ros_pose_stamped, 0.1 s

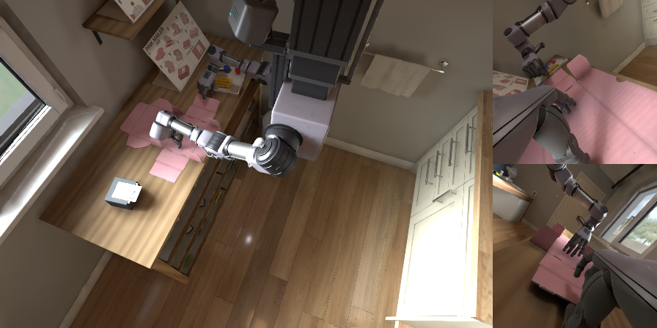R 554 -282 36, 7 34 -94, 17 92 35, 30, tips 15 16 108, 24 77 110, 5 43 75, -11 40 66, -27 38 60. L 558 -6 15, -3 -3 -100, 20 98 -3, 96, tips 15 12 123, 26 -105 125, 5 -97 125, -16 -106 122, -40 -102 103. Base. Camera -33 661 1286, 17 -43 -88, -94 -33 -2
right_pose: {position: {x: 0.5544, y: -0.2817, z: 0.0363}, orientation: {x: 0.092, y: 0.980, z: 0.178, w: 0.017}}
right_gripper: {position: 0.0296}
right_thumb: {thumb_x: 0.0150, thumb_y: 0.0157, thumb_z: 0.1082}
right_index: {index_x: 0.0237, index_y: 0.0771, index_z: 0.1098}
right_middle: {middle_x: 0.0050, middle_y: 0.0434, middle_z: 0.0747}
right_ring: {ring_x: -0.0113, ring_y: 0.0400, ring_z: 0.0662}
right_little: {little_x: -0.0270, little_y: 0.0376, little_z: 0.0598}
left_pose: {position: {x: 0.5584, y: -0.0056, z: 0.0154}, orientation: {x: -0.103, y: -0.995, z: 0.015, w: 0.011}}
left_gripper: {position: 0.0960}
left_thumb: {thumb_x: 0.0148, thumb_y: 0.0116, thumb_z: 0.1232}
left_index: {index_x: 0.0259, index_y: -0.1049, index_z: 0.1246}
left_middle: {middle_x: 0.0050, middle_y: -0.0971, middle_z: 0.1247}
left_ring: {ring_x: -0.0161, ring_y: -0.1061, ring_z: 0.1218}
left_little: {little_x: -0.0398, little_y: -0.1024, little_z: 0.1030}
base: {forward: 0.0000, left: 0.0000, turn_left: 0.000}

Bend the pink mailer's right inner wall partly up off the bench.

right_pose: {position: {x: 0.5523, y: -0.2860, z: 0.0307}, orientation: {x: 0.093, y: 0.980, z: 0.173, w: 0.015}}
right_gripper: {position: 0.0298}
right_thumb: {thumb_x: 0.0148, thumb_y: 0.0161, thumb_z: 0.1079}
right_index: {index_x: 0.0237, index_y: 0.0779, index_z: 0.1095}
right_middle: {middle_x: 0.0050, middle_y: 0.0436, middle_z: 0.0750}
right_ring: {ring_x: -0.0113, ring_y: 0.0399, ring_z: 0.0656}
right_little: {little_x: -0.0270, little_y: 0.0383, little_z: 0.0594}
left_pose: {position: {x: 0.5519, y: -0.0060, z: 0.0054}, orientation: {x: -0.103, y: -0.994, z: 0.007, w: 0.019}}
left_thumb: {thumb_x: 0.0150, thumb_y: 0.0112, thumb_z: 0.1232}
left_index: {index_x: 0.0255, index_y: -0.1051, index_z: 0.1248}
left_middle: {middle_x: 0.0050, middle_y: -0.1051, middle_z: 0.1251}
left_ring: {ring_x: -0.0165, ring_y: -0.1067, ring_z: 0.1220}
left_little: {little_x: -0.0393, little_y: -0.1025, little_z: 0.1033}
base: {forward: 0.0000, left: 0.0001, turn_left: 0.000}
